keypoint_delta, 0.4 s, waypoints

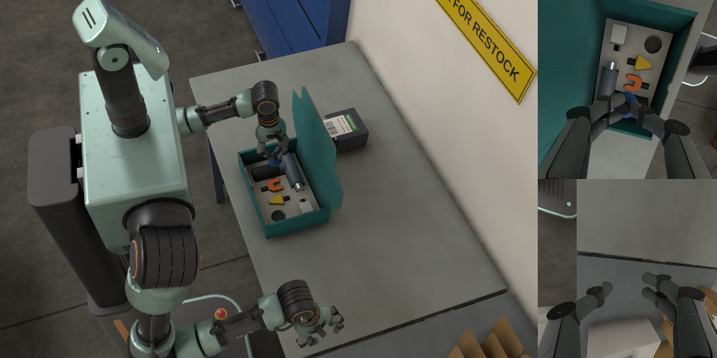R 132 1319 467, 32 95 5, 80 -30 53, 40, tips 0 -29 145, 12 28 147, -12 28 147. L 16 1308 1003, 10 99 -3, -87 8 -48, 6, tips 0 11 145, 12 -11 147, -12 -13 146. Base. Camera 1475, 0 82 57, 100 0 0

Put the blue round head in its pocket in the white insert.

R500500499503499503496501499t500501500i500500500m500499500 L512541420501494468493497457t500492496i500507498m500507498 B500500500
